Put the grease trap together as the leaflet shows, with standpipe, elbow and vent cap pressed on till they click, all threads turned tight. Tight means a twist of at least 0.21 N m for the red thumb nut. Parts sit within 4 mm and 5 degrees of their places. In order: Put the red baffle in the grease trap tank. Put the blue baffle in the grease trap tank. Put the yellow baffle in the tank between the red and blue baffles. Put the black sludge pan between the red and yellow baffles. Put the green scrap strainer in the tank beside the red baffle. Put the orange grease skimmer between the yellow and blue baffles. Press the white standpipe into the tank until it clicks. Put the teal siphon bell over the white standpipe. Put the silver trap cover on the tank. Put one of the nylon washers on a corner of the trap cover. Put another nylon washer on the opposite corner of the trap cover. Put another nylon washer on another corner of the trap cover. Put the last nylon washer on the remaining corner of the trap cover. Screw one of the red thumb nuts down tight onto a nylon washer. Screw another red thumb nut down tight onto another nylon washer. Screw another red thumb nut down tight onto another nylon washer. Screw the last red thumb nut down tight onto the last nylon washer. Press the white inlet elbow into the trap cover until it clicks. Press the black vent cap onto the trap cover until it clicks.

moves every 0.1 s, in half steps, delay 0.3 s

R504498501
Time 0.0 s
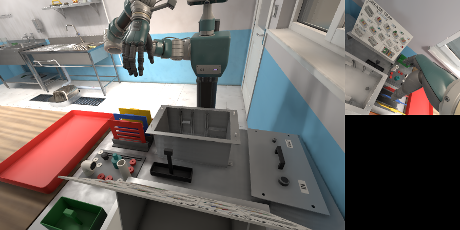C535 R472546386500600500476500403096t515488623i521606624m504606625r487607622l472604602e424536461

hold
Ri501500500r500489501l500498501
Ri502500500m501500500r500458494l502476507
Rm502500500r502436467l506446496
Rm502500500r503447447l507438468
Ri501500500r502475452l504461454
Rl501488464
Rl501500485
R501500502l501500497
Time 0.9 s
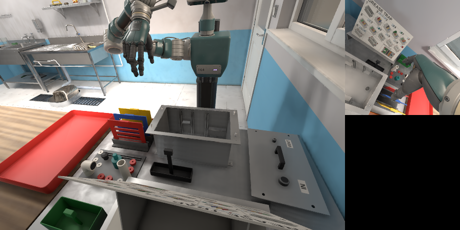C535 R472546386500600500476500403096t515488623i523606624m506606625r489543593l477552599e424536461

R503500503r500500499l501500498
R508502502501500498500
R514504502502500492500l500500498
R520506503502500486500l500500498
R526508505503502480500e495504509
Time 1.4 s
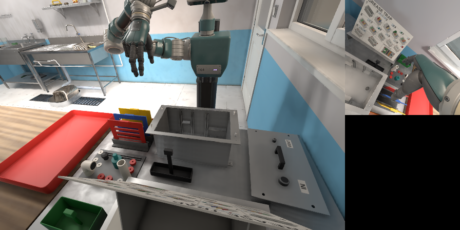C535 R472546386500600500476500403096t515488623i524605624m506606625r490540567l479539563e424536461

R534512505505502474500e495504509
R542512507507504469500e495504509
R547512509511506461500e493510509
R553508510512508456500e493510509
R556506513516510450500e493510511
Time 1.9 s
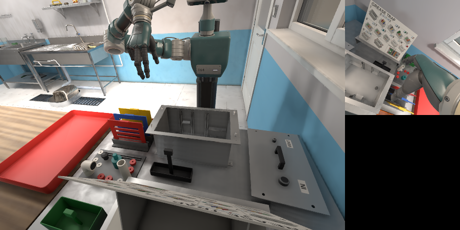C535 R477548387514599503476506403096t515488623i524605624m506606625r490540566l478539560e423537461

R562500515519512445500e493510511
R564494518523514438500e492514512
R564484518529518433500e492514512
R562474517534522430500e492516512
R558462514541526426500e492514512
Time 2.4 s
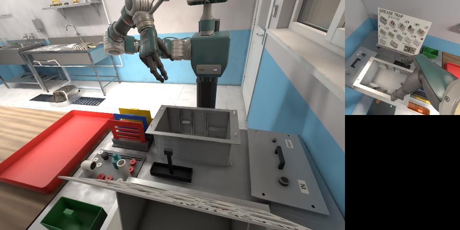C535 R492549390553584512475529407096t515488623i524605624m506606625r490540566l478539560e422538463

R552452508548528422500e492514514
R541444501553530419500e491516516
R529438493560530417500e491518516
R512432485567532415500e491520516
R495430474576532413500e491518518
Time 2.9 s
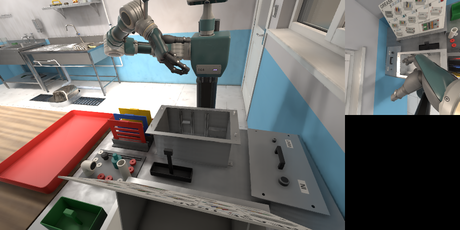C535 R509540393594530515489569429096t515488623i524605624m506606625r490540566l478539560e420541466

R479434463583532411500e493514517
R461442452587530410500e492514521
R445456443590528407500e492518521
R431474435594528406500e492520521
R420494430597526404500e492520521
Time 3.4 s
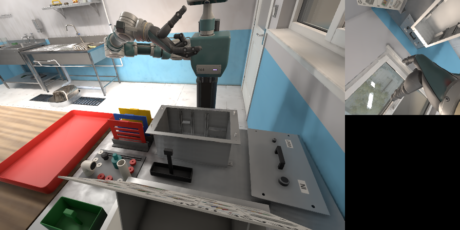C535 R509520386587456480540589479096t515488623i524605624m506606625r490540566l478539560e418545470

R413516430599522403500e492520523
R408538435598520399500e494516521
R406558441597520398500
R410574450597520398500
R415588462594522399500
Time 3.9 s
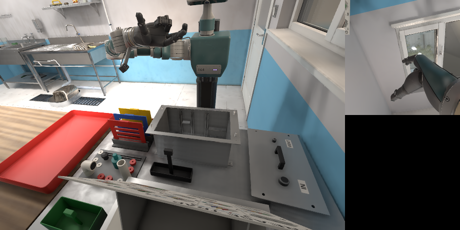C535 R488515366528451417595526517096t515488623i524605624m506606625r490540566l478539560e417549474

R422598474589528402500
R431600487585532411500
R445596504580532427500
R460586518572530441500e498500514
R471576531565530454500e499506512
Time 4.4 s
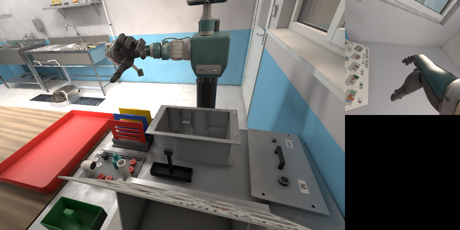C535 R463539353495527404575438479096t515488623i524605624m506606625r490540566l478539560e415552480

R474568541560528463500e498506514
R474554549553526473500e498506516
R472544555547526480500
R470534556541526486500
R468524556535526493500
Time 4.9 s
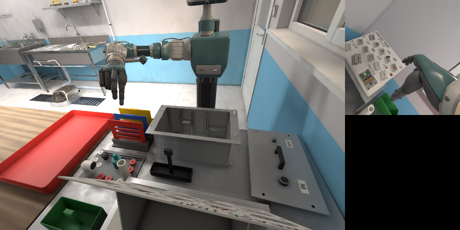C535 R451563360501580440526442423096t515488623i524605624m506606625r490540566l478539560e415553483

R466518555532524496500
R469514554530524498500
R469510552525522499500
R474508549521520500500
R478506544519518499500
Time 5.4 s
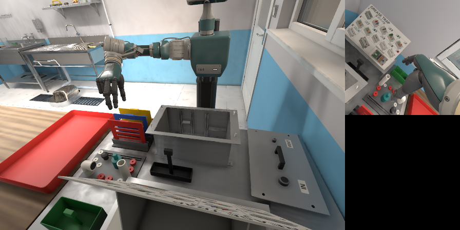C535 R443573375502596472500472404096t515488623i524605624m506606625r490540566l478539560e414553488

R483504539517516498500
R487502534515514500500
R489502526510512501500e500506508
R492500521508508500500e499510504
R496500515506506500500
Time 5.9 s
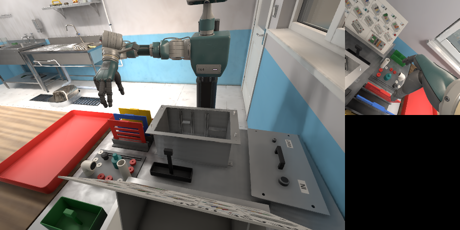C535 R435575388500600490483490402096t515488623i524605624m506606625r490540566l478539560e414553492

R500500508
hold
hold
hold
hold
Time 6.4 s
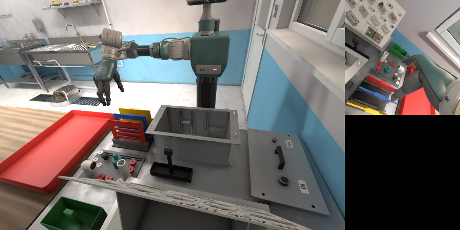C535 R433576393500600497475497403096t515488623i524605624m506606625r490540566l478539560e414554493

R503498503
R505496504
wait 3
Rt500504501i500493501m500496500
Rt500510501i500487501m500490500
Rt500511501i500486501m500488500
Rt500512500i500488500m500488500
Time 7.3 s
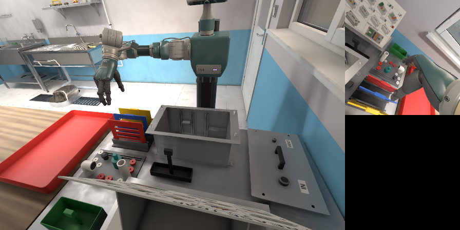C535 R433576393500600497476497403096t515488623i524605624m506606625r490540566l478539560e414554493

Rt500512500i500490500m500488500
Rt500506500i500496500m500490500
Rt500507500i500497500m500495500
Rt500503500m500499500
Rt500515499i500493499m500495499r500501498l501500498
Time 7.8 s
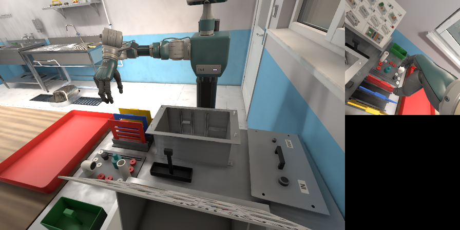C535 R433576393500600497476497403067t515505624i524585626m506589625r490540566l478539560e414554493

Rt500501500i500500499m500499500r500501500l501500499
R504508501t500513499i500494500m500492499r500500499l501500498
R504530501t500499500i500499500m500499500r500500501l500500501
R503558503t500506500i500492500m500494500
R503586503501500502500t500507500i500489500m500491500l500500501
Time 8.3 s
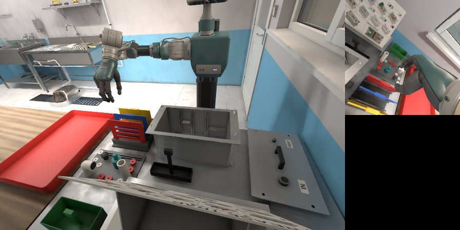C535 R433576393500600497476497403053t515514624i524582625m506583625r490540565l479539559e414554493

R503596503t500510500i500488500m500489500
R504586501t500509500i500491500m500489500
R504566501t501515496i499493498m500493498r500500499l500500499
R504546501t500498500i500500501m500500501r501500500l501500500
R504530501t500498500i500501500m500500501r501500500
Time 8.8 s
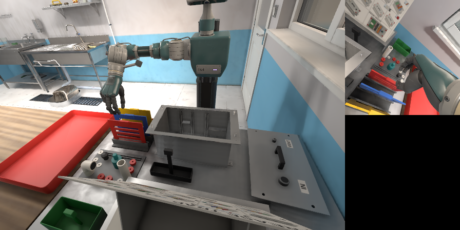C535 R433594393499600498476497403030t515525624i524568625m506571625r490540566l479539560e414558497

R501514502t501512497i499493499m500492498r500500499l500500499
R501504502t500497501i500499500m500499500r499500500l500499500
Rt500502500i500498500m500498499l500499500
Rt499492502i501504501m500503501r500500501l500500501
R501502502t499497501m500501501
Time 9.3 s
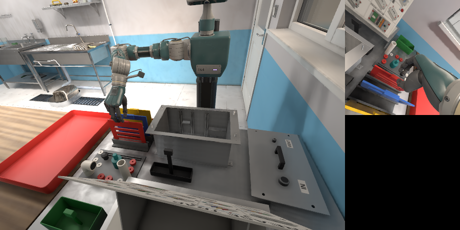C535 R434604393499600497476497403014t516535622i523563624m506563624r490540565l479539559e414559498

R500516506
R500528508t500503501i500496501m500497501
R500532506t500504500i500496500m500495500
R503526503t500505500i500495500m500495500
R504516501t500505500i500493500m500495500
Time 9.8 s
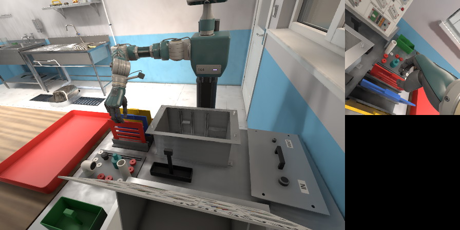C535 R433606394499600497476497403022t515529624i524565625m506566625r490540566l479539560e415560499

Ri500495500m500495500
Rt500504500i500494500m500495500
Rt500502499i500497499m500499499
Rt501508497i499495498m500497498r500500499l500500499
Rt501515495i498493497m500495497r500500497l501500497
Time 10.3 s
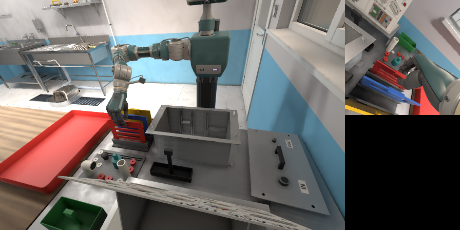C535 R433611394499600497476497403010t515534625i524558626m506558626r490540566l479539560e415560499

Rt502518494i498492497m500493497
Ri498491497r500500497
R503488503t502516495r500500497l501500497
R503464503
R502446501r500500497
R502442501r500500497l500500498
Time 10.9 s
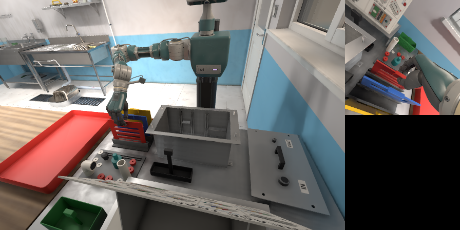C535 R433611394499600497476497403007t515535624i524557626m507557625r490540563l479539557e415560499

R504446501500496500500
R504436501500488500500r500501497l500500498
R504422501500480500500
R506400502500474500500
R515388500500468500500r499501499l500501499e501478480
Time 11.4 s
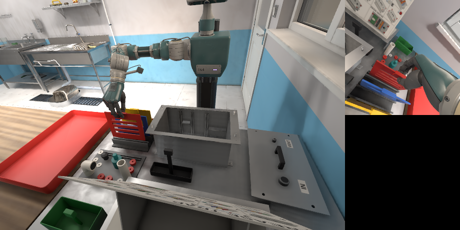C535 R433598394499600497478497403007t515535624i524557626m507558625r491540559l479539554e415559499

R527386499500464500500e500472469
R540396497502460501500
R557412495502460501500r500501499l500501499
R573428491502460501500
R590444490500460500500
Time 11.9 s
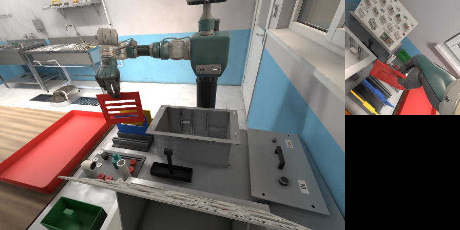C535 R437572394500600497505497400007t515535624i524557626m507558625r490541557l479540552e414555495

R603460489500460500500
R613478490500462500500e511478445
R618494487502464501500e513476444
R620506487500466500500
R620510487500468500500
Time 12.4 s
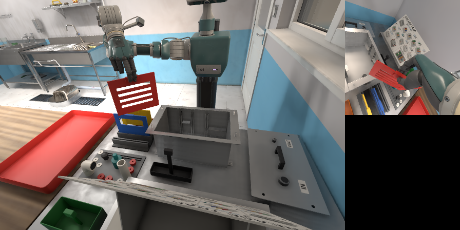C535 R458557391500600498540498408007t515535624i524557626m507558625r490542556l478541551e416548480

R620514487500468500500
R620514487500468500500
R620514487500468500500e535488425
R618514487500468500500e539488426
R618518487500468500500e547492422
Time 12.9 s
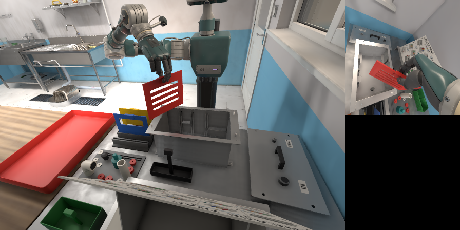C535 R488559388500600499566500425007t515535624i524557626m507558625r490542556l478541551e421544463

R609524489500468500500e547500426
R594528491500470500500
R568530494500476500500
R536532497500486500500
R512528501
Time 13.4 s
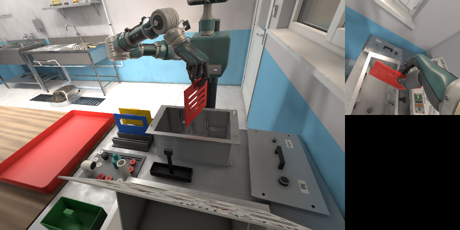C535 R517564384499600500585501447007t515535624i524557626m507558625r490542556l478541551e432541443

hold
hold
R504498501498500499500
hold
hold
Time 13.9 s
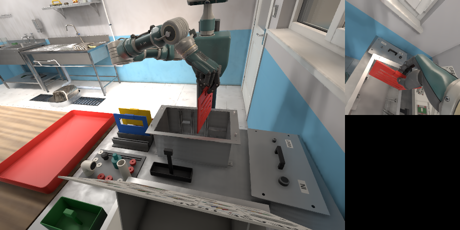C535 R523571383499600500589501454007t515535624i524557626m507558625r490542556l478541551e436544436

R502512501501500498500
R502524501503498497500
R502522501502494499500
R502512501500488500500
R503504503498480499500
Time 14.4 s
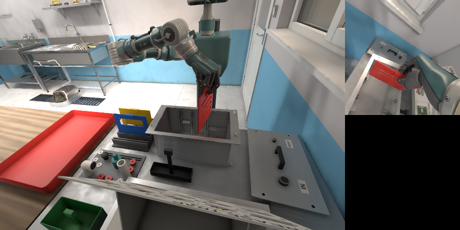C535 R524572383501600500589499455007t515535624i524557626m507558625r490542556l478541551e436545437

R503504503500474500500
R504504501500476500500
R504508501500482500500e504506495
R501516502500490500500
R501522502
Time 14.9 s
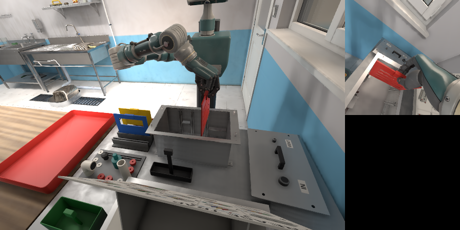C535 R524575383501600501595499469007t515535624i524557626m507558625r490542556l478541551e436549435

R501518502
hold
R504500501
hold
hold
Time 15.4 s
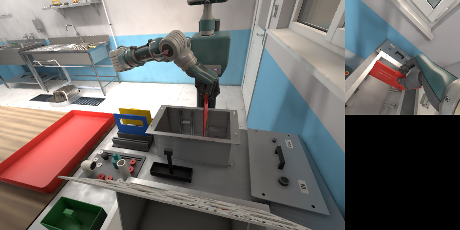C535 R524579383502600501597499475007t515535624i524557626m507558625r490542556l478541551e436552434

hold
R503522503
R503548503
R501578502501500502500
R502594501
R504602501e494548507
R504596501e493544509
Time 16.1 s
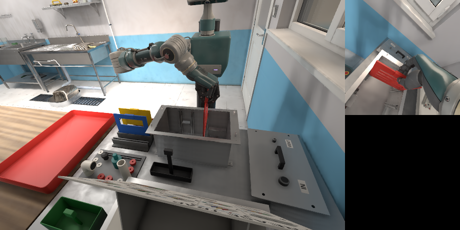C535 R524584384502600501597499475007t515535624i524557626m507558625r490542556l478541551e436554435

R501578502e496534507
R501556502t502512496i499494498m499495498r500501500l500501500e499526504
R502528501t500504499i500498499m500498499l500501500e499510502
Rt500499500i500501500m500501500r500499500l500499500e497506503
Rt500499500i500501500r500499500l500499500
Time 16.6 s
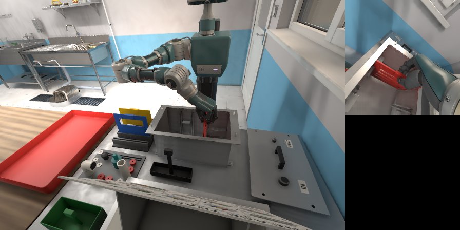C535 R524608384501600502597500475007t515535624i524557626m507558625r490542556l478541551e435565436

Rt500498500i500502500m500502500
R502498501t500498500i500502500m500503500
Rt500494500i499507500m500506500r500500501l501500501
Rt500495500i500506500r500499504l501498503
Rt500497500l501499505
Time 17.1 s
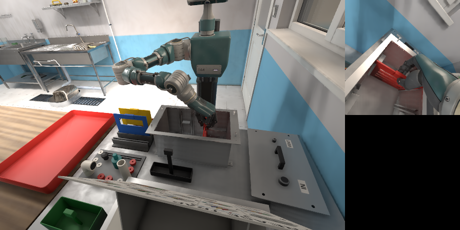C535 R524612384501600501597500475011t515533625i524559626m507559625r490542556l478541551e435567436

Rr500499507
R504496501l500500502
R503480503r500500504l500500502
R503462503500502500500r500500502
R501454502500506500500r500500502l500500502
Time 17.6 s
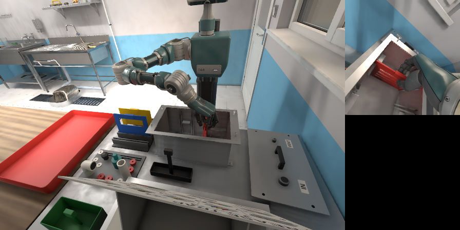C535 R524612383501600501597500475022t515528625i524565626m507565625r490540561l479539555e435567436

R499452502500512500500
R493440504500522500500l500500502
R483428508500530500500e481454524
R472428513498536499500l501500501
R461438514500540500500
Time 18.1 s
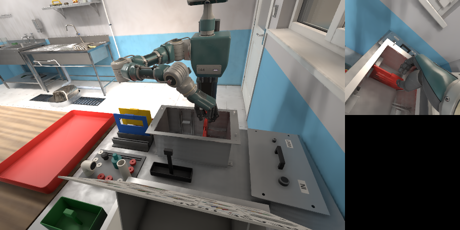C535 R524603384501600501596499471022t515528625i524566626m507565625r490540566l478539558e434563436

R448450517500540500500
R437462518500540500500
R428472522500540500500
R419482523500538500500
R412492527500538500500e463498589
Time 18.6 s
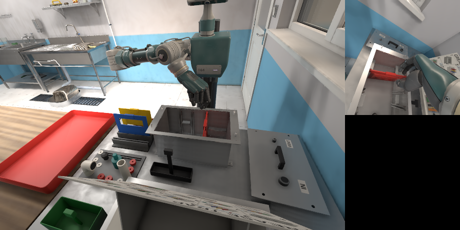C535 R515587386501600500581499442022t515528625i524566626m507565625r490540566l479539559e428553446

R405500530500540500500
R398506530499540502500
R395512529499540502500
R395514529499538502500
R395514529500538500500
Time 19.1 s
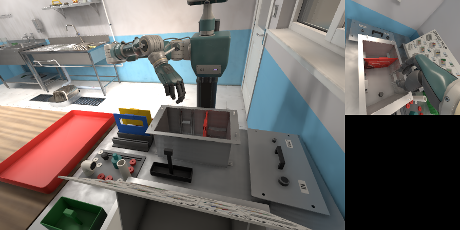C535 R492583392502600499556498417022t515528625i524566626m507565625r490540566l479539559e418552467

R396516530500540500500
R398518530499540502500
R403522529499540502500
R408526526499540502500
R416534525499540502500
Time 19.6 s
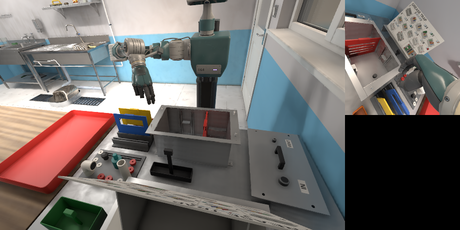C535 R464586399502600498523497403022t515528625i524566626m507565625r490540566l479539559e414556492

R428540522499538502500
R450544515500532500500
R471544509500524500500
R489542503499514502500
R499534502499508502500
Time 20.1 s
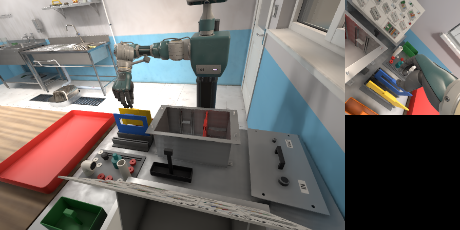C535 R441594406500600497488497401022t515528625i524566626m507565625r490540566l479539559e416559509

R503520503
R504506501500500500500
hold
hold
R502510501
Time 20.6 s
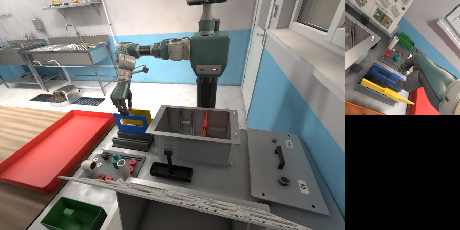C535 R436604407499600497475497403022t515528625i524566626m507565625r490540566l479539559e417559511

R502524501t500503500i500495500m500497500
R501530502t500506500i500493500m500495500
R503528503i500493499m500495500
R503516503t500505500i500492499m500494500
Rt500505500i500493500m500494500
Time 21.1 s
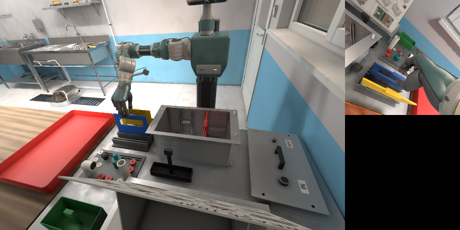C535 R436607406499600497475497403019t515529625i524563626m507564625r490540566l479539559e417559511

Rt500500499i500499500m500494500
R504500501t500503499i499498499m500499499
Rt501510497i498496498m499497498r500500499l500500499
Rt502516495i498493497m499496497r500500497l500500497
Rt502519494i498491497m499493497
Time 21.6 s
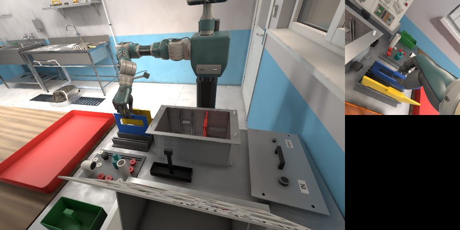C535 R436610407499600497475497403010t515532625i524557626m507557626r490540566l479539559e417560511

Rr500500497
R502494501t502516495r500500497l501501498
R502474501l501501498
R502452501r500500497l501501498
R504444501500498500500r500500497l500500498
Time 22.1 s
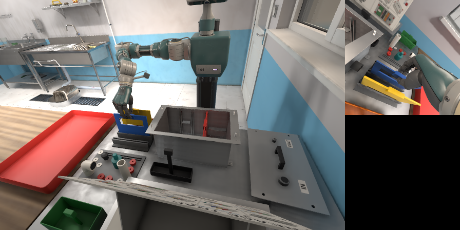C535 R436610407499600497475497403007t515535624i523557626m506557625r490540563l479539556e417560511

R504446501500496500500
R504444501500490500500r500501497l500500498
R504436501499480502500
R508422500499470502500
R515410498500464500500t501516494r499501499l500501499
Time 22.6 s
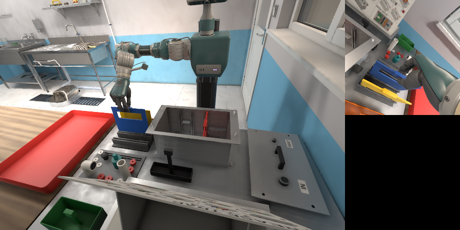C535 R436599407500600497477497403007t515535624i523557626m506557625r491540559l479540553e416559511

R524408494502462501500
R531414494502460501500
R540424490500460500500t502516495r500501499l500501499
R546430490500460500500
R558440487502460501500e498476448
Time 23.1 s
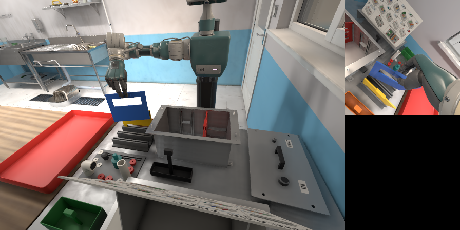C535 R440578406500600498506498400007t514535624i523557626m506557626r490541557l479541552e416558507

R566448485502460501500e500468448
R578460480500462500500e501474444
R587470478500462500500e503482435
R596480475502460501500e508478427
R603488474500460500500
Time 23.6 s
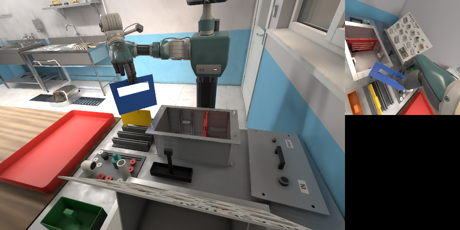C535 R453563402500600499541499409007t514535624i523557626m506557626r490542556l478542551e415553493

R602496476500460500500
R595504478500462500500
R584512480500462500500
R576522481500462500500
R556532486500466500500
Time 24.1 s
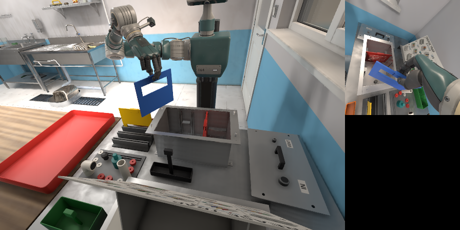C535 R478559395500600500571499429007t514535624i523557626m506557626r490542556l478542551e417547474

R535540493500472500500
R515540498500484500500
R506532502500492500500
R503518503
hold
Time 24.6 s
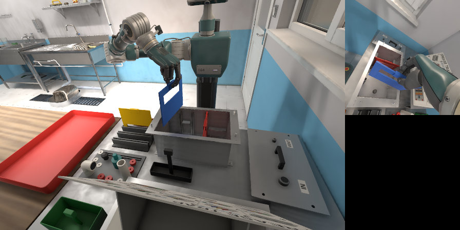C535 R492567391500600500588500453007t514535624i523557626m506557626r490542556l478542551e421549459

hold
hold
R504510499e496500507
R504522499501498498500
R504520499501494498500
R504512501500488500500
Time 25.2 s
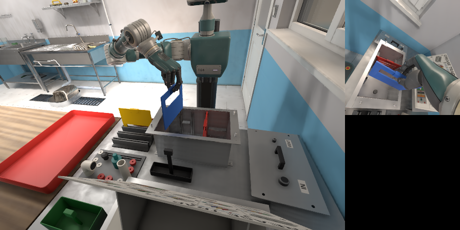C535 R492571392500600500589500455007t514535624i523557626m506557626r490542556l478542551e421551459

R504504501498482499500
R503502503500478500500
R501504502500478500500
R503508503500482500500
R504516501
